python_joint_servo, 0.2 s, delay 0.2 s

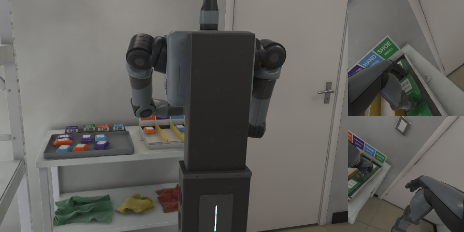R joints 9 -3 14 143 3 -115 -10, 424 -315 252, 0 0 -100, 100 0 0, 96, tips 17 -13 122, 29 106 123, 6 107 125, -18 107 121. L joints 38 9 -65 80 1 -80 81, 554 -82 32, 0 0 -100, -99 -13 0, 58, tips 17 -9 124, 27 -83 125, 6 -83 125, -13 -41 65. Torso joints 759. Base. Camera -1057 233 511, 97 -11 -24, -10 -99 2
right.servo_j([0.154, -0.051, 0.243, 2.501, 0.052, -1.999, -0.177])
right.gripper.move(0.096)
right.move_thumb(0.017, -0.013, 0.122)
right.move_index(0.029, 0.106, 0.123)
right.move_middle(0.006, 0.107, 0.125)
right.move_ring(-0.018, 0.107, 0.121)
left.servo_j([0.667, 0.148, -1.136, 1.396, 0.025, -1.394, 1.415])
left.gripper.move(0.058)
left.move_thumb(0.017, -0.009, 0.124)
left.move_index(0.027, -0.083, 0.125)
left.move_middle(0.006, -0.083, 0.125)
left.move_ring(-0.013, -0.041, 0.065)
torso.move(0.759)
base.move(0.000, 0.000, 0.000)

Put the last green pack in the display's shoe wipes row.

left.servo_j([0.668, 0.144, -1.139, 1.370, 0.024, -1.371, 1.418])
left.gripper.move(0.054)
left.move_thumb(0.017, -0.010, 0.124)
left.move_index(0.027, -0.081, 0.125)
left.move_middle(0.006, -0.081, 0.125)
